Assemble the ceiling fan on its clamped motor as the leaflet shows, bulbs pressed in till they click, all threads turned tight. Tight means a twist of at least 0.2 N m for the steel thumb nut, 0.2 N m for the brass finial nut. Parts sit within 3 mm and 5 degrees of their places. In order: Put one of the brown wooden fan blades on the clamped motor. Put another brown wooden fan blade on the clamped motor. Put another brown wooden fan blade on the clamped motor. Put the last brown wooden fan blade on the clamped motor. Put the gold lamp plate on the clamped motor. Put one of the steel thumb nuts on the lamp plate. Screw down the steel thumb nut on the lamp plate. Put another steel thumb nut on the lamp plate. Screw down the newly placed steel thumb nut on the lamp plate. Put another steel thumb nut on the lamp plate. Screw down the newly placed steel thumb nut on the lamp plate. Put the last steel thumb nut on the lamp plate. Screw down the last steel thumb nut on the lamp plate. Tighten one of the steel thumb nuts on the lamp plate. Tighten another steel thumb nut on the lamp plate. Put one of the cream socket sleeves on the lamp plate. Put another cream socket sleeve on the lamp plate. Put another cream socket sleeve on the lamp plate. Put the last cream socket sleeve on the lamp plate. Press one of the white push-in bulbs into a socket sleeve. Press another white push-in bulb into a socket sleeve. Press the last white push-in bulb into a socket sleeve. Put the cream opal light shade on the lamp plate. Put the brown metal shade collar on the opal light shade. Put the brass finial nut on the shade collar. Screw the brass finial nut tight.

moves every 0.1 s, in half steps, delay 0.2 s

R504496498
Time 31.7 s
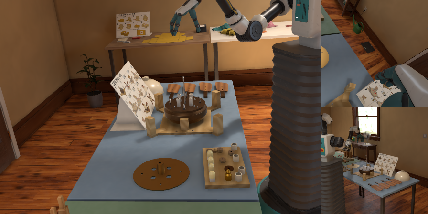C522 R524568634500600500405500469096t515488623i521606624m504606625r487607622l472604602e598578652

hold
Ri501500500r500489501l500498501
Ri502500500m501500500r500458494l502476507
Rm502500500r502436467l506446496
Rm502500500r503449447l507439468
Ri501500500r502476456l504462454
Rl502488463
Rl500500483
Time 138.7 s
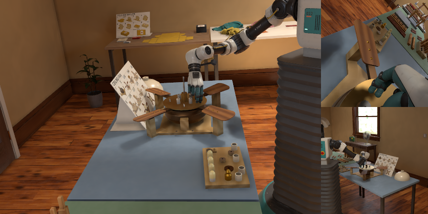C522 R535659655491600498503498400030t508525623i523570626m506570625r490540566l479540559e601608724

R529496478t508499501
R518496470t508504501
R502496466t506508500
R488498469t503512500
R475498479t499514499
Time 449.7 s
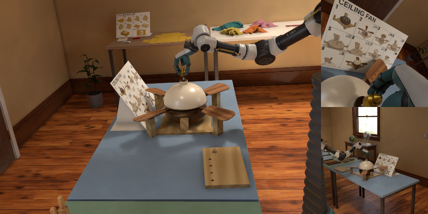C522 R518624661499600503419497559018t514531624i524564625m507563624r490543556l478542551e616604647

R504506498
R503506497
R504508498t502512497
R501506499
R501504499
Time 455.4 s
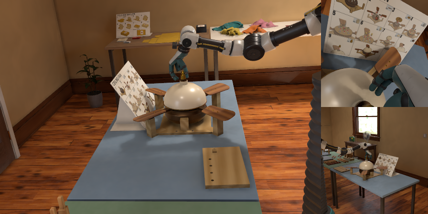C522 R513631664520597486422524557050t508509624i524574625m507574625r490540566l478539559e600593633

R479496519t505515500
R495496526t500514499
R512496525t497510499
R522494521t496504499
R529494511t495499500
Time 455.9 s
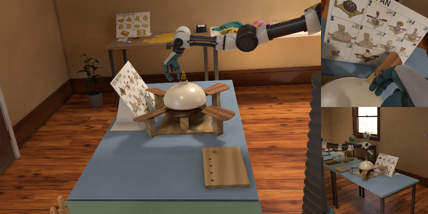C522 R507631667520597485422525558038t521521624i524574625m507574625r490540566l478539559e592580627

R531494496t496496500
R531496485t497494501
R525498474t499492501
R512498467t502491501
R501498465t504491501
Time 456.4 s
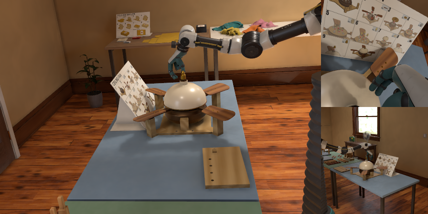C522 R513631669519597486422524558034t512525623i524574625m507574625r490540566l478539559e598590634

R486496468t507493501
R475496477t511497501
R469494489t513504501
R469494504t512511501
R479496519t506515500
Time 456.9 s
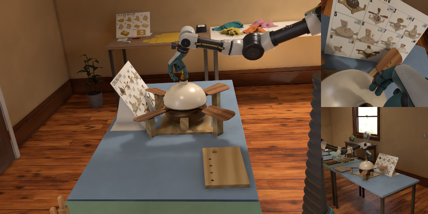C522 R512631663519597485422524557054t512505624i524574625m507574625r490540566l478539559e598592632

R494498524t500513499
R511496524t497509499
R522492521t495503500
R530492512t495498500
R531494496t495496500
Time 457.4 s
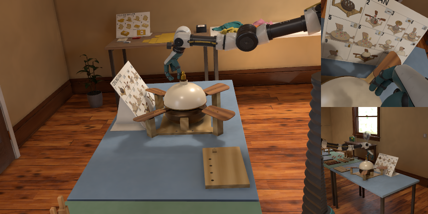C522 R508631668520597485422525558036t520523624i524574625m507574625r490540566l478539559e592580627

R531498485t497495500
R525498474t499492501
R513498466t501491501
R501498465t504491501
R486496468t507493501
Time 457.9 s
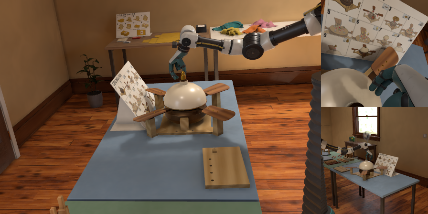C522 R514631668519597486422524558036t510523624i524574625m507574625r490540566l478539559e600592635

R475496477t511498501
R469496489t512504501
R469494504t511511500
R479496519t505515500
R495496526t500513499
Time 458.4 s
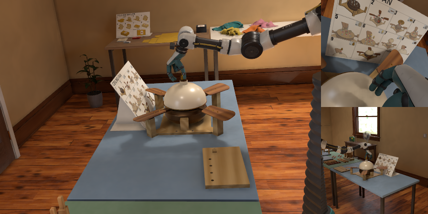C522 R510631663519597485422524557052t519507625i524574625m507574625r490540566l478539559e596590630

R511496524t497508499
R522492521t496503500
R529494511t495499500
R532496498t495497501
R531498485t496495501
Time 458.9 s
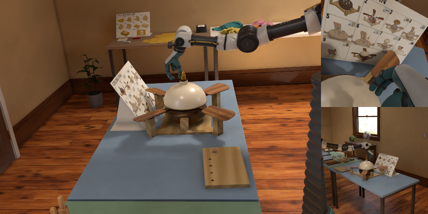C522 R509631669519597485422524558036t518523624i524574625m507574625r490540566l478539559e593582629

R525498474t498492501
R512496467t501491501
R503496467t504491501
R498496473t507493501
Rt511497501
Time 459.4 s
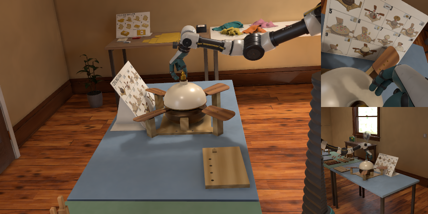C522 R515631666520597486422524558039t507520624i524574625m507574625r490540566l478539559e600593635

R498496493500500500500t511502500
Rt509505500
Rt506507499
Rt504509499
R499494499t503511499
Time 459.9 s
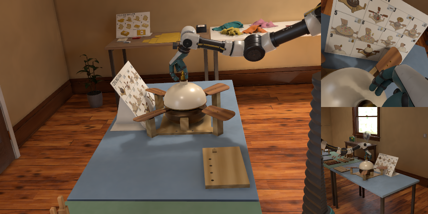C522 R514631664520597486422524557048t517511625i524574625m507574625r490540566l478539559e600594634

R489494495t502512499
R479494491t501513499
R472494495t500515499
R473494508t498516499
R482494519t496513499
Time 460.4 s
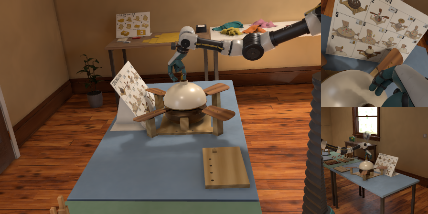C522 R512631662520597485422524557045t520514624i524574625m507574625r490540566l478539559e598592631

R494494524t495507499
R506494522t497498500
R517494519t498493501
R527494512t499492501
R533496503t499494501
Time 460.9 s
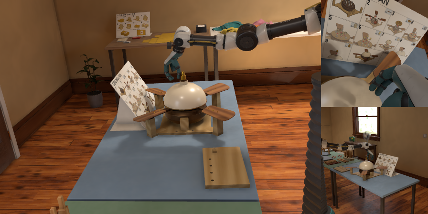C522 R508631668520597485422525557032t516527623i524574625m507574625r490540566l478539559e591579627

R531496491
R526498478t500493501
R516496468t502493501
R505496463t504492501
R491496466t507493501
